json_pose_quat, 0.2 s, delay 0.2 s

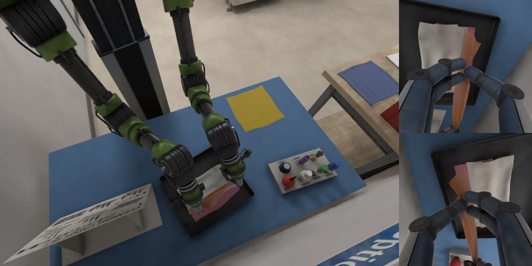R 675 -69 999, 10 0 -99, -99 6 -10, 0, tips 0 -6 144, 12 6 146, -12 7 145. L 674 94 998, 10 0 -99, 99 8 10, 0, tips 0 8 143, 12 -8 145, -12 -7 145. Base. Camera 786 -94 1738, -41 22 -88, 52 85 -3
{"right": {"position": [0.675, -0.069, 0.999], "rotation": [0.037, -0.684, 0.728, -0.036], "gripper": 0.000, "thumb": [0.000, -0.006, 0.144], "index": [0.012, 0.006, 0.146], "middle": [-0.012, 0.007, 0.145]}, "left": {"position": [0.674, 0.094, 0.998], "rotation": [0.037, 0.678, 0.733, 0.034], "gripper": 0.000, "thumb": [0.000, 0.008, 0.143], "index": [0.012, -0.008, 0.145], "middle": [-0.012, -0.007, 0.145]}, "base": [0.000, 0.000, 0.000]}

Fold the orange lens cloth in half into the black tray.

{"right": {"position": [0.692, -0.069, 0.987], "rotation": [0.044, -0.684, 0.727, -0.042], "thumb": [0.000, -0.002, 0.142], "index": [0.012, 0.002, 0.144], "middle": [-0.012, 0.004, 0.144]}, "left": {"position": [0.691, 0.095, 0.987], "rotation": [0.044, 0.678, 0.733, 0.044], "thumb": [0.000, 0.006, 0.142], "index": [0.012, -0.005, 0.144], "middle": [-0.012, -0.005, 0.144]}}
